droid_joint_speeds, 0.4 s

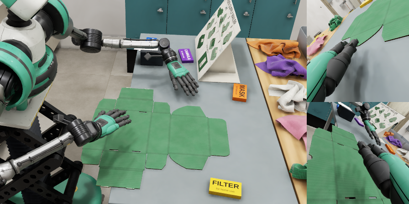R joints -15 62 -1 139 84 -46 -30, 324 -119 870, 4 32 -95, 44 84 30, 30, tips 55 104 74, 27 143 97, 4 153 102, -17 142 101, -40 123 85. L joints 34 41 -18 72 91 -65 -65, 576 281 791, 14 -24 -96, -54 80 -28, 29, tips 56 -104 74, 27 -143 97, 5 -154 102, -18 -145 97, -40 -123 85. Torso joints 235. Base. Camera 528 -1045 1719, -4 80 -60, 100 6 2

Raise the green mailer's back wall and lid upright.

[0.25, -0.28, -0.39, -0.10, 0.44, -0.11, -0.87, 0.70, 0.000, 0.000, 0.000, 0.000, 0.000, 0.000, 0.000, 0.000, 0.000, 0.000, 0.000, 0.000, 0.000, 0.000, 0.000, 0.30, -0.27, -0.01, -0.69, 0.15, -0.18, -0.62, 0.70, 0.000, 0.000, 0.000, 0.000, 0.000, 0.000, 0.000, 0.000, 0.000, 0.000, 0.000, 0.000, 0.000, 0.000, 0.000, 0.000, 0.000, 0.000, 0.000]
